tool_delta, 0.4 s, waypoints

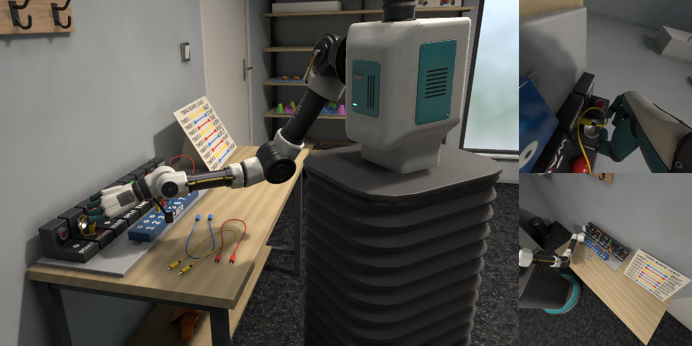R -474 488 1035, -87 41 28, -34 -9 -94, 11, tips 18 28 106, 17 66 108, 6 44 75, -10 40 66, -22 39 59. Base. Camera 1307, -1 34 94, 100 3 0

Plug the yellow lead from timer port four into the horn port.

R492501496501501502506t499494500i499506500m500500499r500500500l500500500 B500500500
